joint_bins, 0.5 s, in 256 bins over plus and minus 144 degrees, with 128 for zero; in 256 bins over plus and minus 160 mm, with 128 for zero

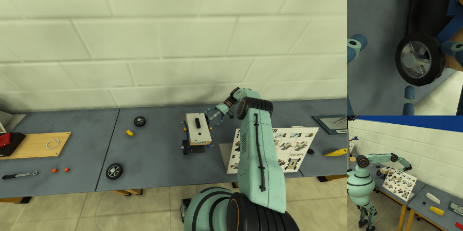R joints 23 76 45 31 97 -109, 533 -100 74, -35 68 -65, 34 73 59, 109, tips 0 -65 147, 48 37 147, -49 38 147. Torso joints 322. Base. Camera 43 205 767, 62 -4 -78, -7 -100 0

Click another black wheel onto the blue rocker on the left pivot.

123 123 120 120 130 131 204 128 128 128 134 125 128 124 124 128 128 128 128 128
